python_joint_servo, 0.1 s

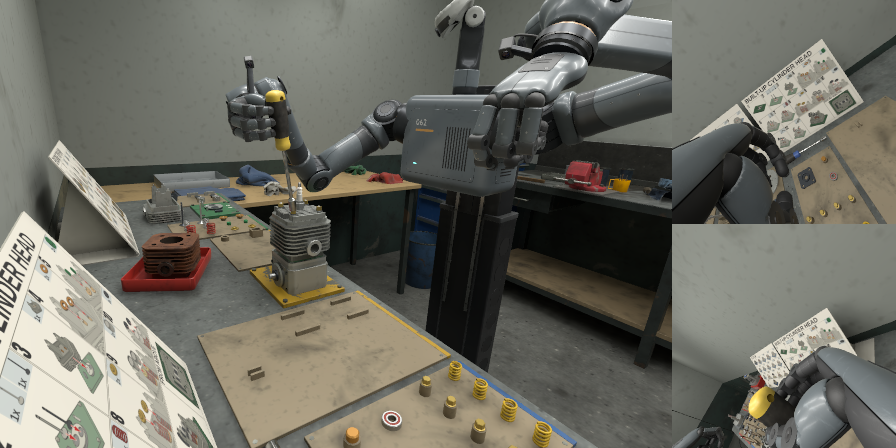R joints 43 28 -8 102 85 -63 72, 623 -12 370, -27 96 -4, 94 25 -24, 25, tips 16 24 123, 25 66 125, 6 66 124, -14 65 121. L joints 61 111 -46 121 93 -62 36, 539 374 318, 0 0 -100, -100 0 0, 6, tips 17 -30 108, 25 -62 109, 6 -44 75, -13 -40 66. Torso joints 672. Base. Camera 977 583 379, -62 -73 -29, -77 64 4
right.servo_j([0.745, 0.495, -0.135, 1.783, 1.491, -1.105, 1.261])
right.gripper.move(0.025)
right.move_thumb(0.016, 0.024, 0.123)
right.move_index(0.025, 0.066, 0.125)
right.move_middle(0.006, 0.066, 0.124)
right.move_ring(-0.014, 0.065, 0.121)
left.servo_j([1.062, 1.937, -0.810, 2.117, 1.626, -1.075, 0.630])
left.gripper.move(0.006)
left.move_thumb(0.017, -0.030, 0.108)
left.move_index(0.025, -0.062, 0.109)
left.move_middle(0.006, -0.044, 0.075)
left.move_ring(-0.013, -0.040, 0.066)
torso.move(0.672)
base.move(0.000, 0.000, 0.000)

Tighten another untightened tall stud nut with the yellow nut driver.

right.servo_j([0.770, 0.475, -0.094, 1.701, 1.628, -1.177, 1.123])
right.gripper.move(0.010)
right.move_thumb(0.022, 0.068, 0.103)
right.move_index(0.023, 0.038, 0.112)
right.move_middle(0.006, 0.052, 0.118)
right.move_ring(-0.015, 0.060, 0.120)
left.servo_j([1.063, 1.939, -0.808, 2.119, 1.628, -1.076, 0.631])
left.move_thumb(0.017, -0.031, 0.108)
left.move_middle(0.006, -0.043, 0.074)
